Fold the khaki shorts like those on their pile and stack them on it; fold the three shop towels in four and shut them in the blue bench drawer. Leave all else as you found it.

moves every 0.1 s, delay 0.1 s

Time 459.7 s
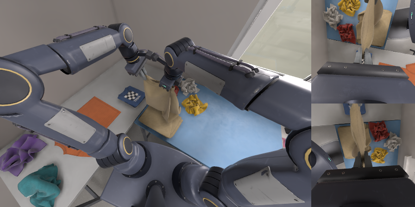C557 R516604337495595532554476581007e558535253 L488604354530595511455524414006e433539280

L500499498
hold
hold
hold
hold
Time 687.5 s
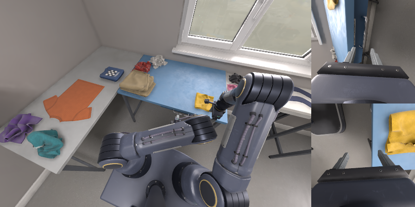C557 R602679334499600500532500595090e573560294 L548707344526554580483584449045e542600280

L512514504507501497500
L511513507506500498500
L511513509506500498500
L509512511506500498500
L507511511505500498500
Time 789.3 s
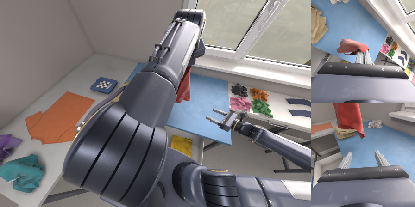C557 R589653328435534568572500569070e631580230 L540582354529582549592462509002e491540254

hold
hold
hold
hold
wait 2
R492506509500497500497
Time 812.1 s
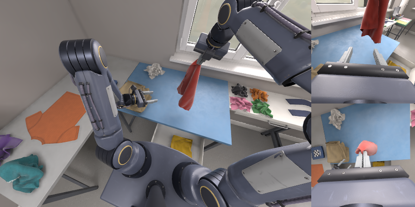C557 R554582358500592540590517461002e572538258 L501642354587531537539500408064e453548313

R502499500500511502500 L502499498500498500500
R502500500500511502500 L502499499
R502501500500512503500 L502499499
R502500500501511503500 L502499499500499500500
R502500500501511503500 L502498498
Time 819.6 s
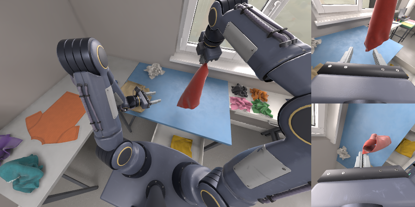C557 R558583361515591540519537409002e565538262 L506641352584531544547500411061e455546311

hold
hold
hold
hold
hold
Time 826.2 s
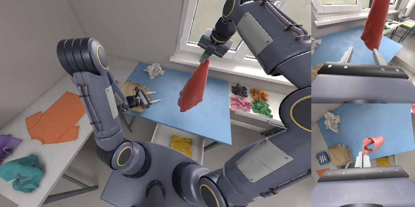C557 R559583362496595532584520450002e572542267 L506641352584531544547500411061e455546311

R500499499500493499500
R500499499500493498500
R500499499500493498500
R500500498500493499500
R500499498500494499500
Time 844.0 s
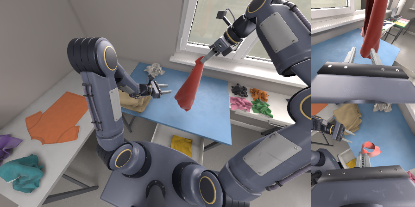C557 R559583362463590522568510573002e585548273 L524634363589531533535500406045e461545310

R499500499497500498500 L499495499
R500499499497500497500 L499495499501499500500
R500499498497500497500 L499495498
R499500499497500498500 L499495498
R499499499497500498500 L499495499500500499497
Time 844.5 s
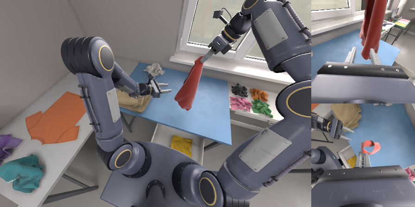C557 R559583362467593517569512572002e582550277 L524632363589531534536500407042e459544308

R499499499497500497500 L499495499
R499499499497500497500 L499495499
R499499498498500498500 L499495498
R500500498498500498500 L499495498500499500500
R500500499497499497500 L499495498
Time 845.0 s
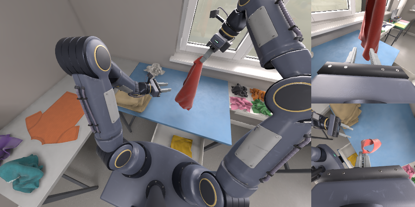C557 R559583362471595512569512571002e580551281 L524630363589531534536500407039e458543306

R499499499497499497500 L499495499500500500497
R499499499497500498500 L499495499
R500499499497500498500 L499495498
R500500499497500498500 L499495498500499500500
R499500499497500497500 L499495499
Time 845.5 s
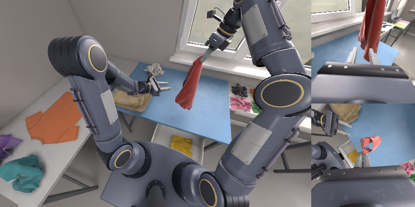C557 R559583362475597506569514571002e576554286 L523627363589531535536500407036e456542303

hold
hold
L500499499
hold
hold
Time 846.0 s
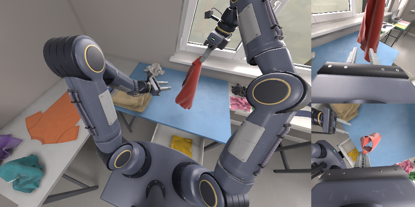C557 R558583362477597504570514570002e575554287 L523626363588531535537500407036e456542303

hold
hold
hold
hold
hold
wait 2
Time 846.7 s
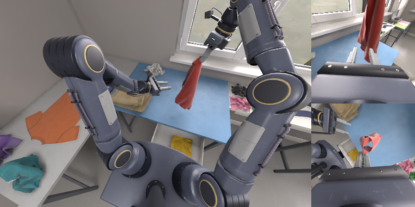C557 R559583362477597504570514570002e575554287 L523626363588531535537500407036e456542303

hold
hold
hold
hold
hold
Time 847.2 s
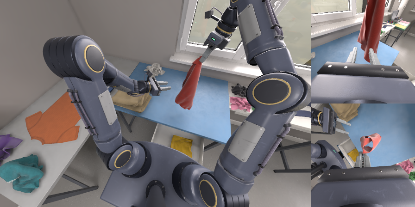C557 R559583362477597504570514570002e575554287 L523626363588531535537500407036e456542303

hold
hold
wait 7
L501498499
L509494503
L518489508500500500497e510499499
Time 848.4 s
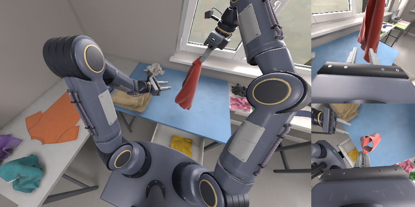C557 R559583362477597504570514570002e575554287 L524625364588531535537500407036e456542303

L522487510
L522488509500500501496
L520489508
L519490508
L517494507
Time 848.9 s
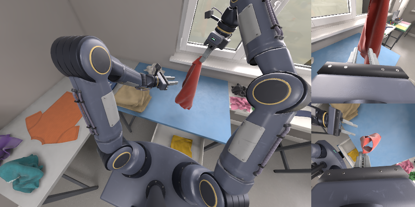C557 R558583362477597504570514570002e575554287 L535620369588532535537500407032e460541302

L516496506
L516497506
L515499505
L514500505
L513500505
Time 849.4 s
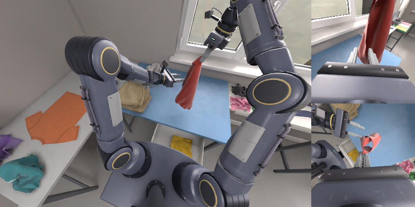C557 R558583362477597504570514570002e575554287 L544619373588532535537500407032e466543305

L513500505
L512500504
L511501503
L510502503
L510504502
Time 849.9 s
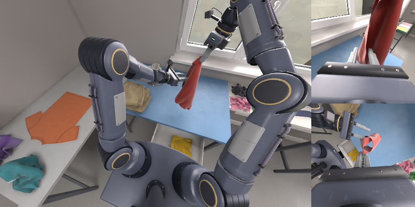C557 R558583362477597504570514570002e575554287 L551620375588532535537500407032e471545307

L509504502
L505503501
hold
hold
hold
L500501498500500499495
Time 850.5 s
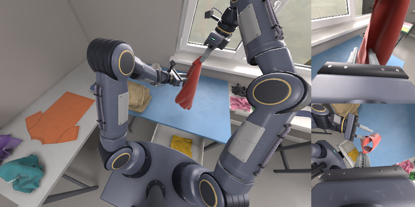C557 R558583362477597504570514570002e575554287 L553621376588532535537500407032e473546309

L500504498500500500490
L500506498
L500507498501500500486
L500507498
L499507498500500500496
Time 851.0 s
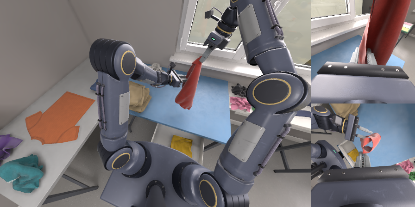C557 R558583362477597504570514570002e575554287 L553624376588531535537500407018e474547310

L499507498
L500508498
L500508498
L499508498
L499508498
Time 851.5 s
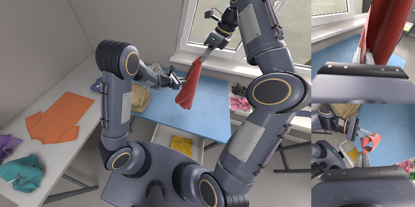C557 R558583362477597504570514570002e575554287 L553629375588531535537500407014e477549312

L499509497
L500509497
L499509498
L499510498
L499511498
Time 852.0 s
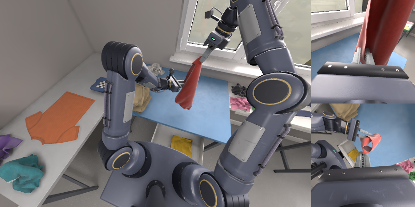C557 R558583362477597504570514570002e575554287 L553633375588531535537500407014e478551314

L499511498
L499510497
hold
L500502499
hold
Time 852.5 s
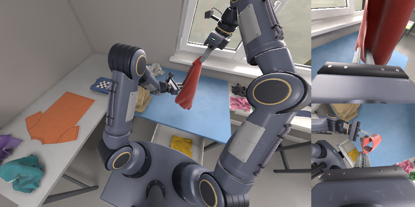C557 R558583362477597504570514570002e575554287 L552639374588531535537500407014e481554317

hold
hold
hold
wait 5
L499502498
L499505498
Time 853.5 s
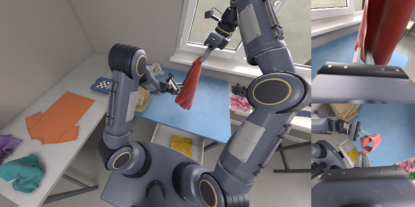C557 R558583362477597504570514570002e575554287 L552639374588531535537500407014e481554317

L499506498
L500504498
hold
L500500499
L499499499500500500495
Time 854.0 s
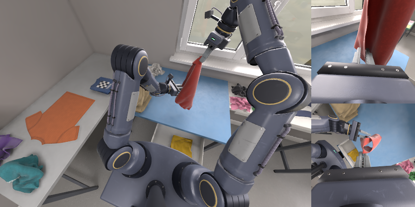C557 R558583362477597504570514570002e575554287 L552641374588531535537500407014e482555318

hold
L500499499500500500495
L500500499500500500497
hold
hold
L500499499500500500509
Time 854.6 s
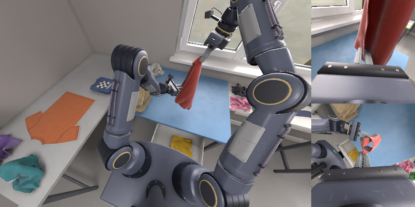C557 R558583362477597504570514570002e575554287 L552641374588531535537500407008e482555318

hold
hold
hold
L499499499501500500495
hold
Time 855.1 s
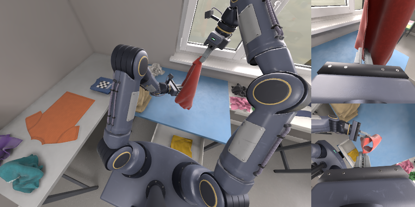C557 R558583362477597504570514570002e575554287 L552641374588531535537500407007e482555318

hold
hold
hold
hold
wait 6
R503502497501499499500 L493495499499502503500
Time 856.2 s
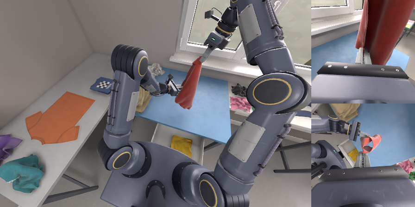C557 R558583362477597504570514570002e575554287 L552641374588531535537500407002e482555318

R507505495501499498500 L486491499497505506500
R509506493501498498500 L482489498497506507500
R508505494502498498500 L482490498498506507500
R508506494501498497500 L483490497498505507500
R508506494501498497500 L483490497498505508500
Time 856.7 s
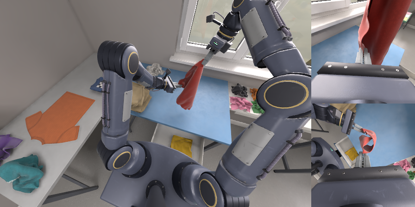C557 R563586360481598505568509573002e578551282 L544637373587543526528500404002e474549314

R508506493501497497500 L485490496498506508500
R508506493501497497500 L485490496498506508500
R507507493500497497500 L486490495498506508500
R506507492500497497500 L486490494498506508500
R507506492500497497500 L487490493498506508500
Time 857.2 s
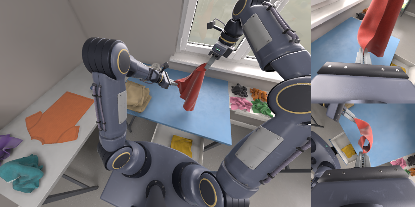C557 R567590357486599505564505576002e580549277 L536632371581556515518500402002e470545308

R507507491500496497500 L487490492499506508500
R507507490499496497500 L488491492499506509500
R506507489499496497500 L488490492499506509500
R506508488499495497500 L488489491499506508500e504495489
R506508487499495497500 L488490490499506508500
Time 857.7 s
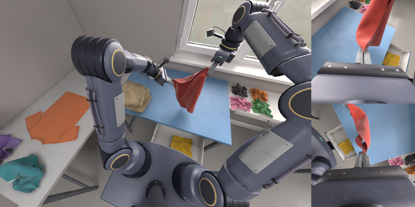C557 R571594352491600503558503581002e582547273 L529627368573569505507500400002e470542302

R506508486499495496500 L489490489500506509500
R505508486499495496500 L489489489500506509500
R504508485499495496500 L489489488500507508500
R504507485499495496500 L489491488500507508500
R503508484498495495500 L489491488500506509500
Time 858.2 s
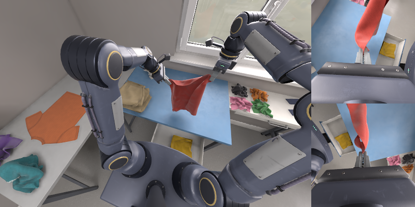C557 R573599345498600500551501586002e583545267 L523622362561579497496500400002e469539296

R503508483498495495500 L490491487500506509500
R502508484498495495500 L490491487501506509500
R501508484498495496500 L490492487501506509500
R500508484498496495500 L490493486501506509500
R500508484498496495500 L491493486501505509500
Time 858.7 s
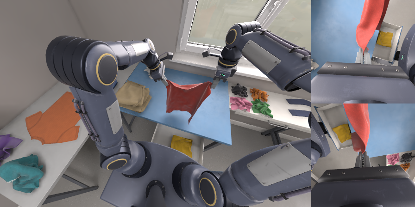C557 R574604337507600496543500590002e584543261 L518617356546588493485500401002e468537290

R499508484498496495500 L491493485502505510500
R498508484498496495500 L491494485502505510500
R497507483498496494500 L491495484502505510500e501497488
R496508482497496494500 L491495484502505509500e501497487
R496508482497496493500 L492495483502505509500e498497488
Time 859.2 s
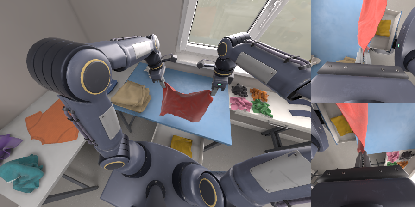C557 R574609328517598493536500593002e583541257 L513615348529595493476500403002e466535283

R496508481497496493500 L492495483502505510500
R495507481498497493500 L492496483503505510500
R495508482498497493500 L493496483503504509500
R496504488 L495497489502502506500
hold
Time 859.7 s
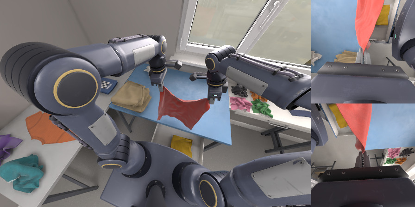C557 R571613320529595491531500595002e581540254 L510613341514599496469500405002e463534278

hold
hold
hold
hold
L500499498
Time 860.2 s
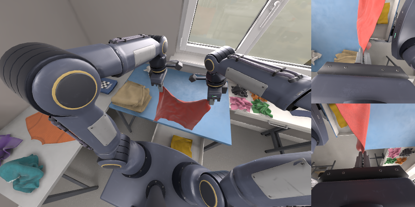C557 R571613320529595491531500595002e581540254 L509613341513599496469500405002e464534277

R499500499 L500499498500501500500
hold
hold
hold
hold
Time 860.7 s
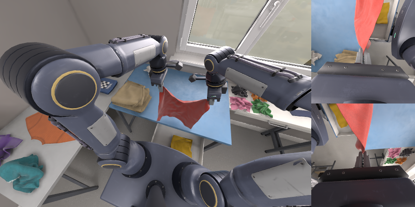C557 R571613320529595491531500595002e581540254 L510613340513599496469500405002e463534277

hold
hold
hold
hold
hold
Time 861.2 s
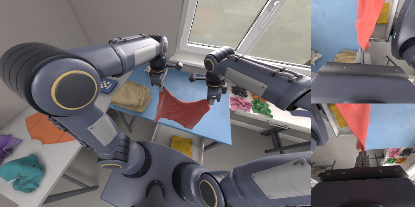C557 R571613320529595491531500595002e581540254 L510613340513599496469500405002e464534277

hold
hold
hold
hold
hold
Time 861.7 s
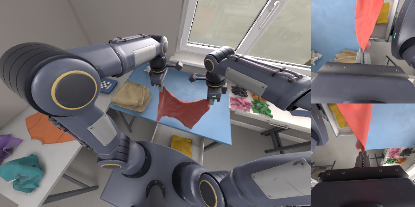C557 R571613320529595491531500595002e581540254 L510613340513599496469500405002e464534277

hold
hold
hold
hold
hold
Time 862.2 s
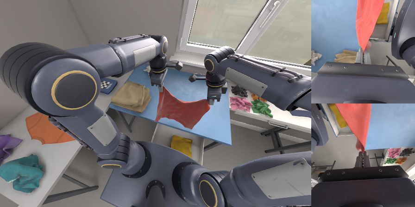C557 R571613320529595491531500595002e581540254 L510613340513599496469500405002e464534277

hold
hold
hold
hold
hold
